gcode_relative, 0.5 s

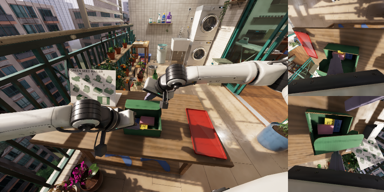R 544 -171 1018, 59 16 -79, 34 84 42, 0. L 416 -76 971, 26 -52 -81, 34 84 -42, 0. Base. Head -18 38. Camera 152 -27 1364, 75 -24 -62, -31 -95 0

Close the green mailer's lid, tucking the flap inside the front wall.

T1 G91 G1 X-35.2 Y15.1 Z-22.1 A4.1 B9.2 C4.8 S0.0
T2 G91 G1 X0.8 Y-0.3 Z-0.9 A0.0 B0.0 C0.0 S0.3
